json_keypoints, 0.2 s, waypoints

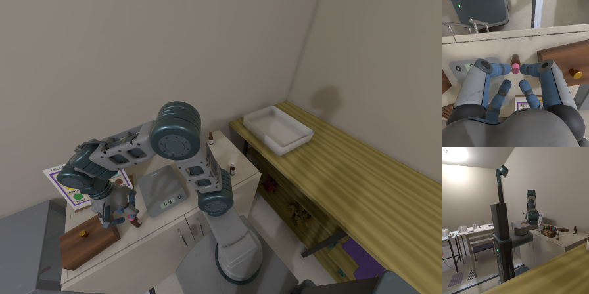R 405 257 126, 0 0 -100, 81 58 0, 32, tips 0 -26 157, 25 0 157, 0 25 157, -25 0 157. Base. Camera 5 115 710, 56 -42 -71, -60 -80 0
{"arm": {"points": [405.2, 257.1, 245.9, 384.2, 242.2, 125.9, 426.4, 272.5, 126.0], "thumb": [0.0, -25.6, 157.3], "index": [25.2, 0.0, 157.4], "middle": [0.0, 25.3, 157.2], "ring": [-25.1, 0.0, 157.3]}, "base": [0.0, 0.0, 0.000]}

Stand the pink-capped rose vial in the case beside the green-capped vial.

{"arm": {"points": [404.2, 256.6, 236.8, 383.2, 241.8, 116.8, 425.4, 272.1, 116.9], "thumb": [0.0, -25.3, 157.3], "index": [24.4, 0.0, 157.4], "middle": [0.0, 25.4, 157.2], "ring": [-24.4, 0.0, 157.2]}, "base": [0.1, 0.0, 0.000]}
